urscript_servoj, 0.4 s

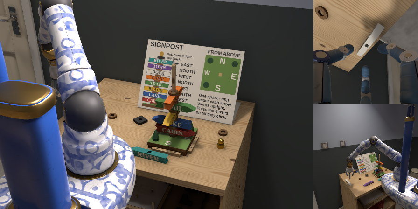R joints -43 46 3 87 -26 40 -28, 506 363 889, 28 -5 -96, -3 100 -6, 54, tips 0 -35 146, 30 17 147, -30 17 147. Torso joints 558. Base. Camera -704 -517 1666, 80 32 -51, 37 -93 -2
servoj([-0.7445, 0.8079, 0.0597, 1.5159, -0.4464, 0.6940, -0.4943])
rq_move(159)
set_thumb([0.000, -0.035, 0.146])
set_index([0.030, 0.017, 0.147])
set_middle([-0.030, 0.017, 0.147])
set_torso([0.558])
set_base([0.000, 0.000, 0.0000])

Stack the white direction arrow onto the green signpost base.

servoj([-0.7465, 0.9839, 0.0527, 1.3307, -0.4549, 0.6978, -0.5025])
set_index([0.030, 0.018, 0.147])
set_middle([-0.030, 0.018, 0.147])
